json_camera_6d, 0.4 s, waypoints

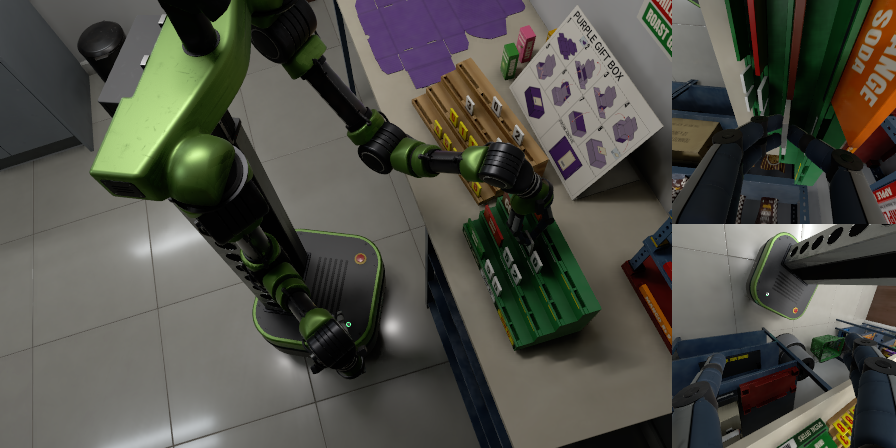R 31 290 1300, 5 -6 100, -44 -90 -3, 126, tips 0 -75 146, 12 74 147, -12 74 147. L 441 27 1220, 18 73 66, 97 -25 1, 1, tips 0 10 144, 12 -8 147, -12 -8 146. Base. Camera 2210, -15 -44 -89
{"right": {"position": [0.031, 0.290, 1.300], "rotation": [-0.897, 0.436, 0.070, -0.439, -0.898, -0.027], "gripper": 0.126, "thumb": [0.000, -0.075, 0.146], "index": [0.012, 0.074, 0.147], "middle": [-0.012, 0.074, 0.147]}, "left": {"position": [0.441, 0.027, 1.220], "rotation": [-0.178, -0.640, 0.748, 0.967, -0.254, 0.013], "gripper": 0.001, "thumb": [0.000, 0.010, 0.144], "index": [0.012, -0.008, 0.147], "middle": [-0.012, -0.008, 0.146]}, "base": [0.000, 0.000, 0.000]}

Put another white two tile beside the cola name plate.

{"right": {"position": [0.031, 0.291, 1.300], "rotation": [-0.897, 0.436, 0.070, -0.439, -0.898, -0.025], "gripper": 0.126, "thumb": [0.000, -0.075, 0.146], "index": [0.012, 0.074, 0.147], "middle": [-0.012, 0.074, 0.147]}, "left": {"position": [0.442, 0.032, 1.231], "rotation": [-0.188, -0.680, 0.709, 0.966, -0.260, 0.007], "gripper": 0.000, "thumb": [0.000, -0.002, 0.139], "index": [0.012, 0.003, 0.142], "middle": [-0.012, 0.002, 0.142]}, "base": [0.000, 0.000, 0.000]}
